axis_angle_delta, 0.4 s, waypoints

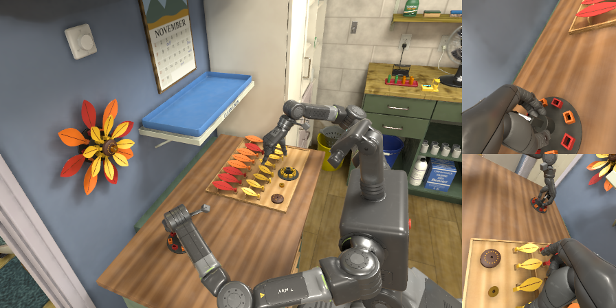R 460 -250 163, 0 0 -100, 58 82 0, 72, tips 15 -12 123, 15 106 124, 6 44 74, -10 40 66, -22 39 60. L 686 175 35, -1 0 -100, -79 62 0, 23, tips 15 -28 124, 24 -65 125, 6 -66 125, -10 -40 60, -21 -39 55. Base. Camera 145 752 920, 38 -73 -57, -90 -42 -6

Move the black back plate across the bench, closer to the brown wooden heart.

right position: 0.1 0.0 -0.1; rotation: -0.04 -0.99 -0.16 0.9; gripper: 7.1; thumb: 0.0 0.0 0.0; index: 0.0 0.0 0.0; middle: 0.0 0.0 0.0; ring: 0.0 0.0 0.0; little: 0.0 0.0 0.0
left position: -1.0 -0.5 1.4; rotation: 0.43 -0.41 0.80 0.5; gripper: 0.8; thumb: 0.2 -2.0 -0.6; index: -0.1 1.0 -0.3; middle: 0.0 1.0 -0.4; ring: 0.0 -0.1 -0.3; little: 0.0 -0.1 -0.2
base: 0.0 0.0 0.0
